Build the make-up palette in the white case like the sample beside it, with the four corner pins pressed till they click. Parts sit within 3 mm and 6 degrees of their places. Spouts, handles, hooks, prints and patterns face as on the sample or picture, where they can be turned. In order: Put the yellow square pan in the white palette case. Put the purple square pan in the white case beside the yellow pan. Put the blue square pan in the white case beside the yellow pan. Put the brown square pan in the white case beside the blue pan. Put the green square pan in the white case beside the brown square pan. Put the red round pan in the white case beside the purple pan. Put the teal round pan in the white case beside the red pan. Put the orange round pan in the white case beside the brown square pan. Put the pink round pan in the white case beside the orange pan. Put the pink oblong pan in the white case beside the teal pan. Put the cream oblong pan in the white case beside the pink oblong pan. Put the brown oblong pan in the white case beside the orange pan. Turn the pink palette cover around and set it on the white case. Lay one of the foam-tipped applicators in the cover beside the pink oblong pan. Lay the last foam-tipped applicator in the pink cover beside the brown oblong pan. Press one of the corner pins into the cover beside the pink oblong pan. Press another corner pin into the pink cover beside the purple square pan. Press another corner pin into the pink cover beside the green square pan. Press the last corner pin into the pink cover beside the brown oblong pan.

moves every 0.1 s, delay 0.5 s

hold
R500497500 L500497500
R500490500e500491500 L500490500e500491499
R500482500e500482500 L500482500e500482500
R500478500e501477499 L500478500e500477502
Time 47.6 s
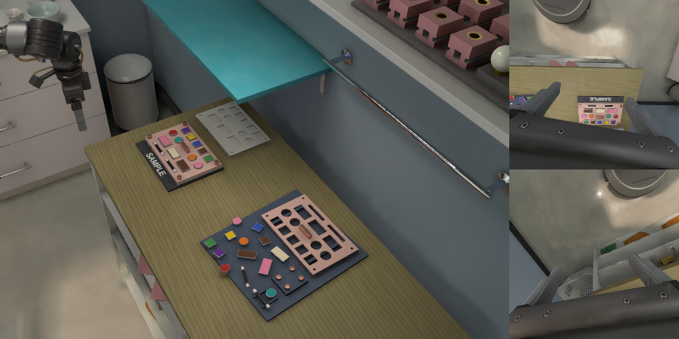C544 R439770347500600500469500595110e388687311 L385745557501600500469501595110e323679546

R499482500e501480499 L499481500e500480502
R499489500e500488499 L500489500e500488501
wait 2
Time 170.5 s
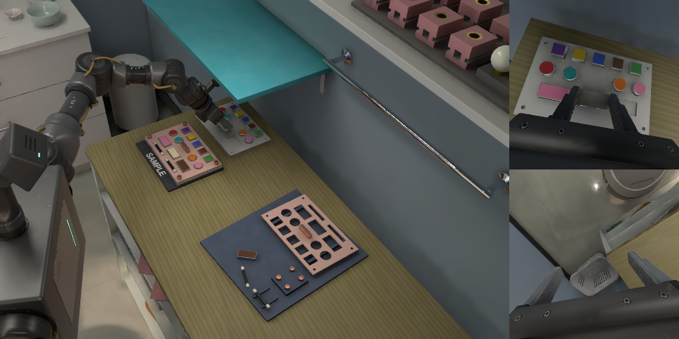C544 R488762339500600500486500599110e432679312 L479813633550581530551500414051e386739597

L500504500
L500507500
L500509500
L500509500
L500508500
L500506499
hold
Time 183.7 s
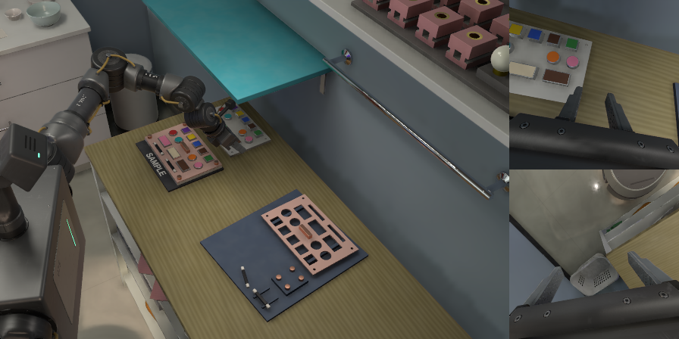C544 R488762339500600500486500599110e432679312 L491807595550581529551500414040e400733594

L514500466500512501500
L514500466499518501500
L515500466499521501500
L516500466499522502500
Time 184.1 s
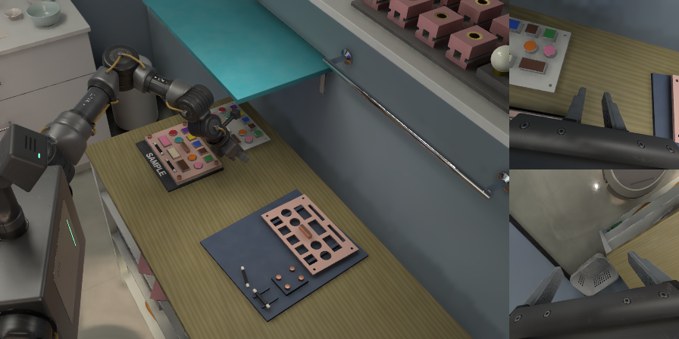C544 R488762339500600500486500599110e432679312 L495806580550581529551500414028e410729591

L517499467499521502500
L517499468499521501500
L518500468499521501500e514498492
L519500468500521501500
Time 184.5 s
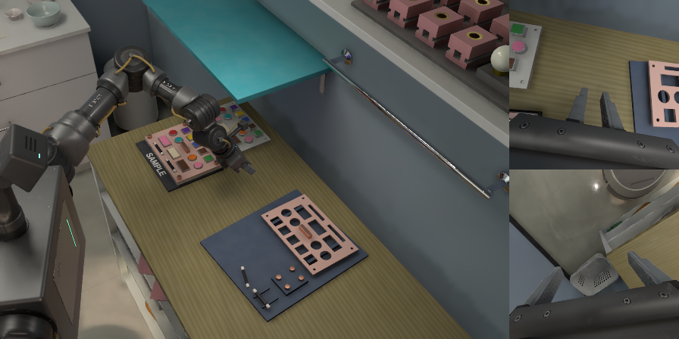C544 R488762339500600500486500599110e432679312 L500806567552582523539500408023e418728587

L520499469500521501500
L520500470500521502500
L521500470500521502500
L522500470500521501500
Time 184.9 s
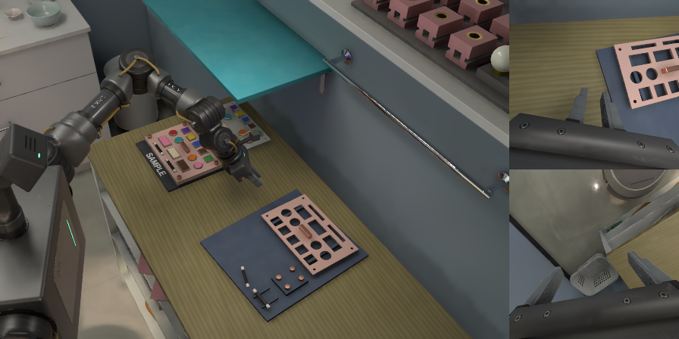C544 R488762339500600500486500599110e432679312 L507806553555584506511500401023e422728585

L523500471500521501500
L523501471500521501500
L524501471500521501500
L524503472501520501500
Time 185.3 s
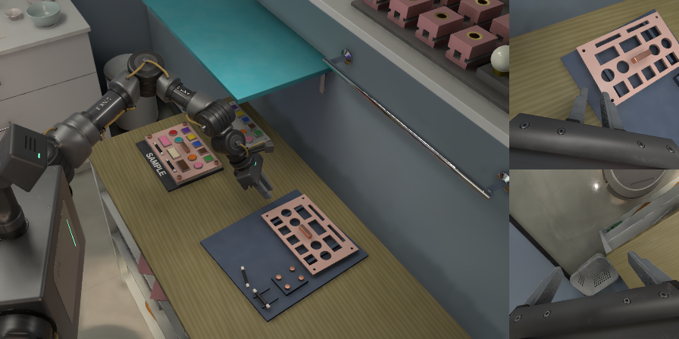C544 R488762339500600500486500599110e432679312 L514806542553584492485500401023e429728581

L525503473501520501500
L524502476501521501500
L522501479501521501500
L517501483501519501500
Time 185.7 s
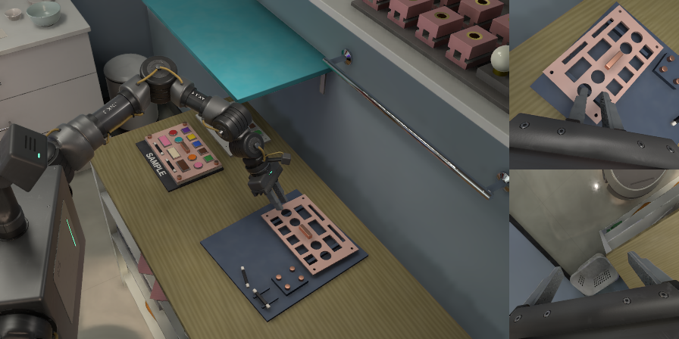C544 R488762339500600500486500599110e431679312 L524806529546586476454500411023e439728573

L512502488501516501500
L508501493501511500500
hold
hold
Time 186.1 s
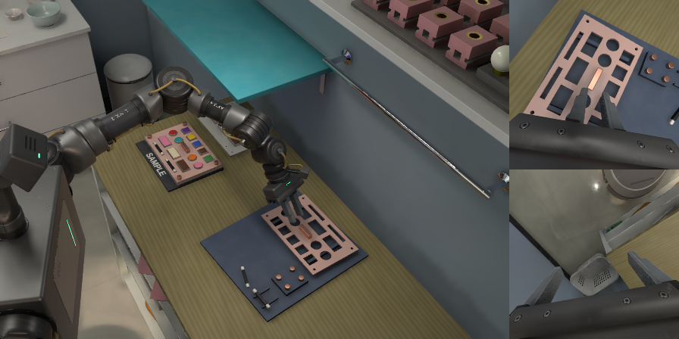C544 R488762339500600500486500599110e431679312 L533807518536587465431500428023e450728561

hold
hold
hold
hold
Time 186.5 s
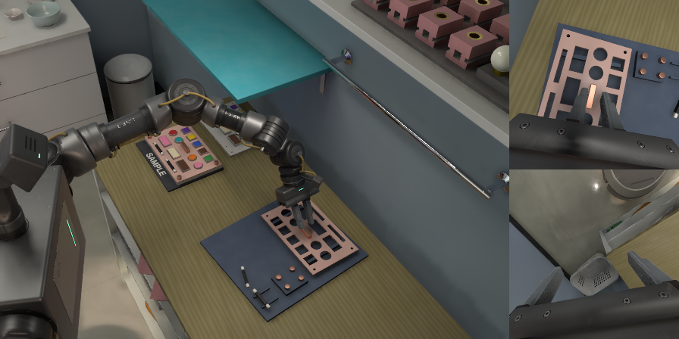C544 R488762339500600500486500599110e431679312 L539808513526588460416500445023e458729550

L500505500
L501510500
L501514500
L501514500
L500512500
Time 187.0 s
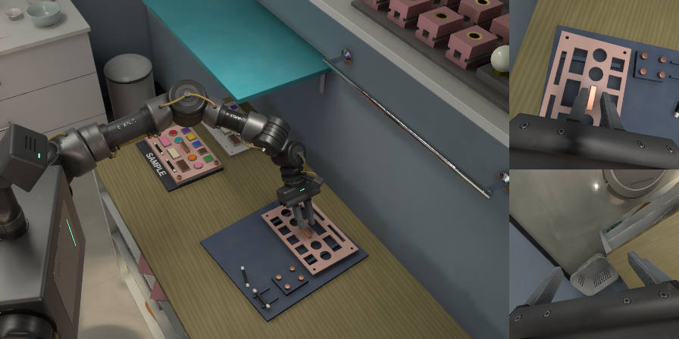C544 R488762339500600500486500599110e432679312 L539808513526588460416500446023e458729550

L499508500
L500504500
hold
L500500500
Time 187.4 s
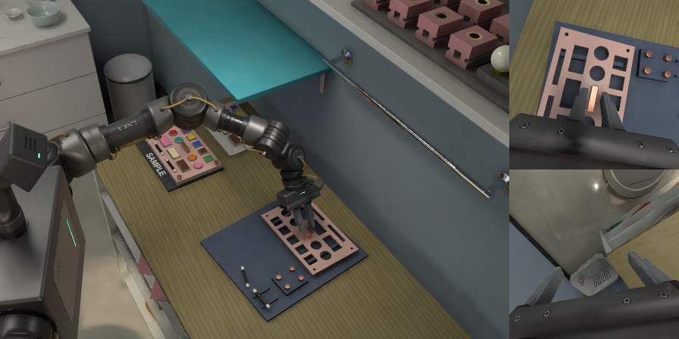C544 R488762339500600500486500599110e431679312 L539811513526588460416500446023e459731549

L499500500500501500494
hold
L500500500500500500500
L500499500500500500494
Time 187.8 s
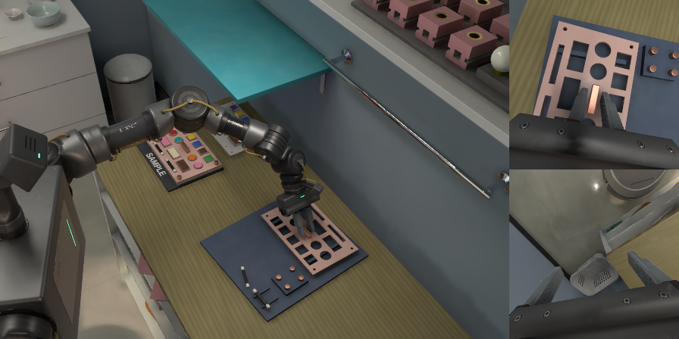C544 R488762339500600500486500599110e431679312 L539815513526588460416500446023e459733549

hold
L500500500500500500496
hold
L500500500500500500496
L500498500
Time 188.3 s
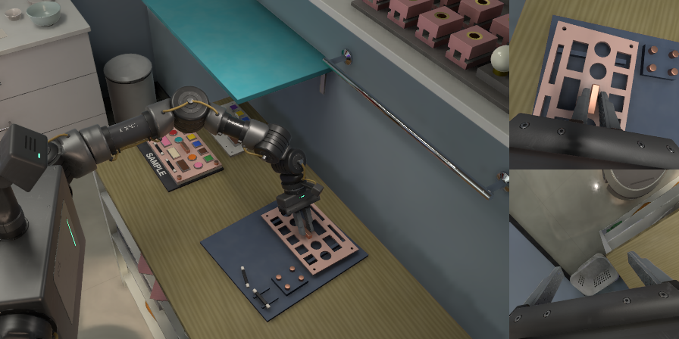C544 R488762339500600500486500599110e432679312 L539815513526588459416500447017e459733549

L500493500500500500504
L500487500500499500500
L500488500500494500500
L500493501500489500500
L500498501500484500500
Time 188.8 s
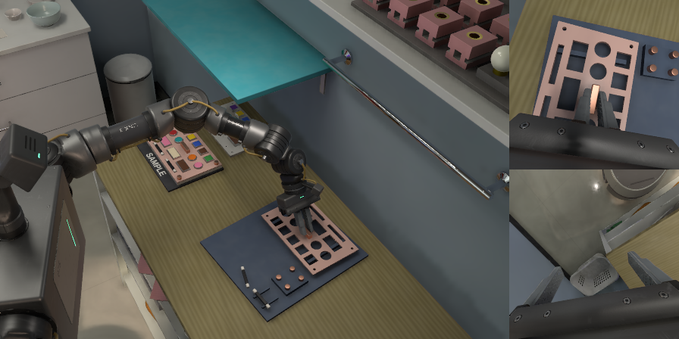C544 R488762339500600500486500599110e432679312 L539815513526588459416500447012e460733549

L501499502500481500500e494497509
L501500502500480500500
L501499502500480500500
L501499501500480500500
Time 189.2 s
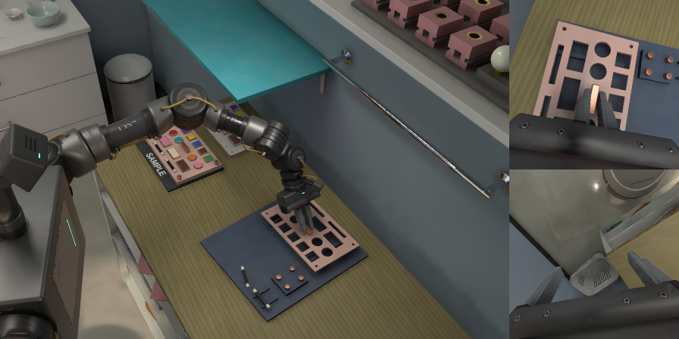C544 R488762339500600500486500599110e432679312 L539811513528588461418500442012e459731549

L501499502500480500500
L502499501500480500500
L502499502500480500500
L502499501500480500500
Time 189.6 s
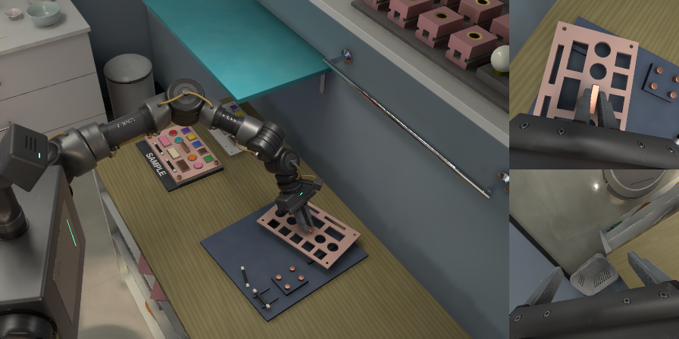C544 R488762339500600500486500599110e432679312 L540811513537588469436500423012e457731553

L501499502501480500500
L501499502501480500500
L501498502500480499500
L501499501500479500500
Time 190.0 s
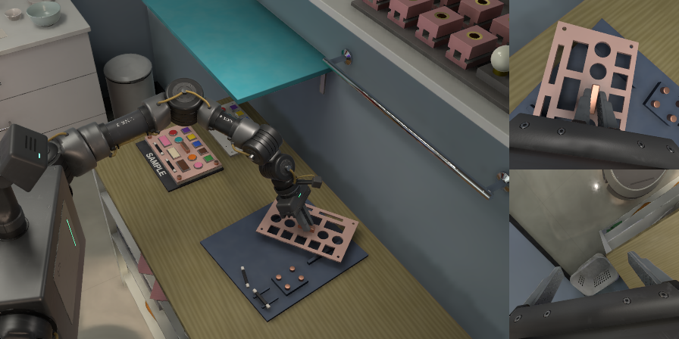C544 R488762339500600500486500599110e432679312 L541811514544588480459499409012e456731554

L501499501500480500500
L502498502500480500500
L502498502500480500500
L501499502501479500500
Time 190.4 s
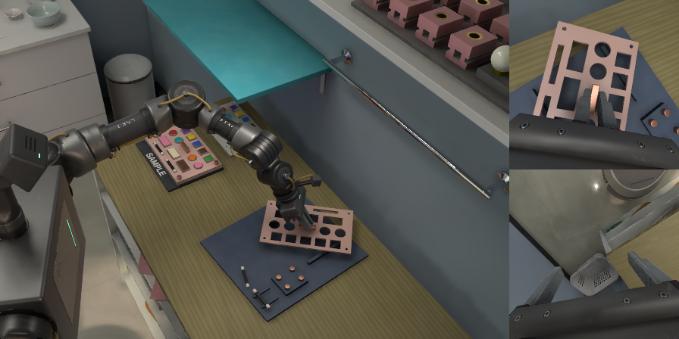C544 R488762339500600500486500599110e432679312 L541811515547588493486500401012e458731551

L501499502501480500500
L501499501500480500500
L502499502500480500500
L501499502501479500500
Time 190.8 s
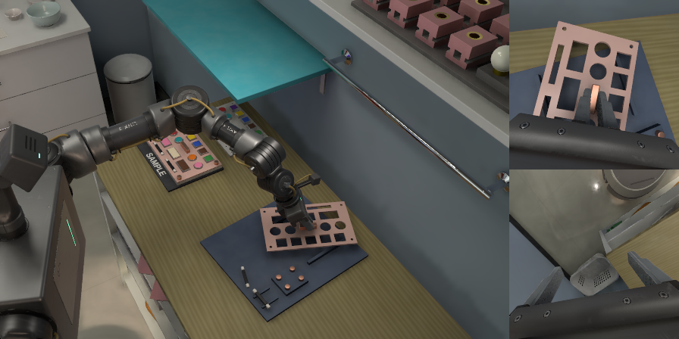C544 R488762339500600500486500599110e432679312 L542810516547588506515499401012e461732546

L501499502501480500500
L501499501500480500500
L501500501500480500500e509498467
L501499501500479500500
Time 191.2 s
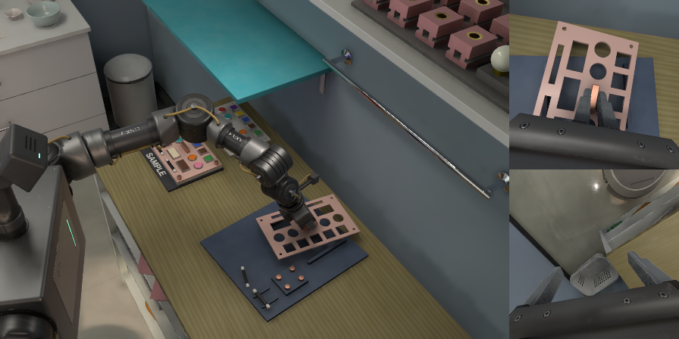C544 R488762339500600500486500599110e432679312 L542810516543588519542500409012e464732538

L502498502501480500500
L502499502501480500500
L501501502501480500500
L500503501500482500500
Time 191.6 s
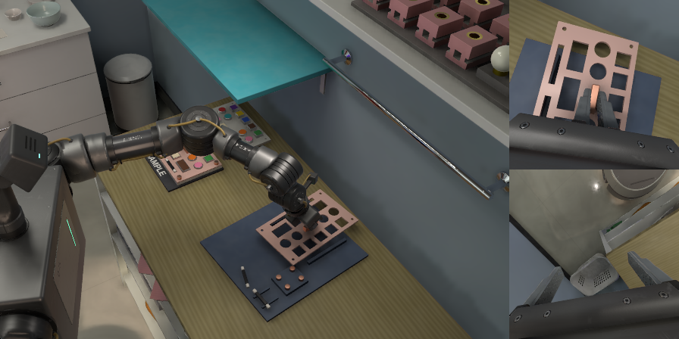C544 R488762339500600500486500599110e432679312 L543810517536588531565500424012e468734528

L500503501500486500500
L500501500e499515466
L501498499501498499500e499504488
Le499498501
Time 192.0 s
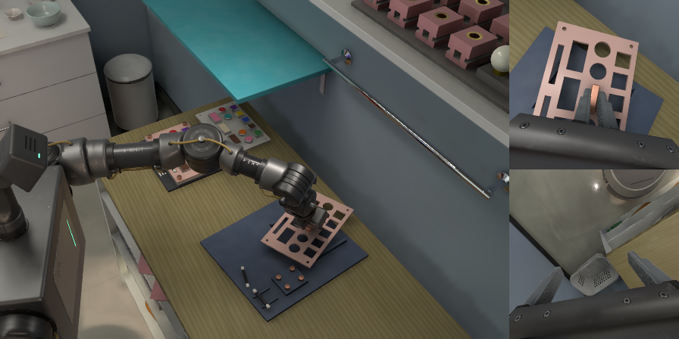C544 R488762339500600500486500599110e431679312 L544810518527588539582500443012e471735513

hold
hold
hold
hold
